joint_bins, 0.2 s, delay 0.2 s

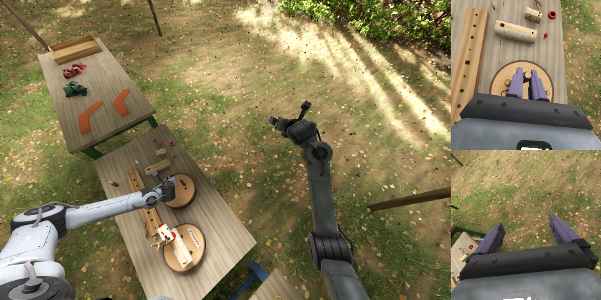R joints 39 7 -20 83 -27 -65 -133, 732 -100 1239, 75 16 -64, 10 -99 -13, 94. L joints 14 58 -65 99 3 -68 -67, 405 422 918, 43 48 -77, 74 -67 0, 16. Torso joints 649. Base. Head 17 60. Camera 224 19 1766, 48 14 -87, 29 -96 0

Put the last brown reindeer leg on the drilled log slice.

128 128 128 128 128 128 128 255 137 116 112 119 138 127 122 1 128 128 128 128 128 128
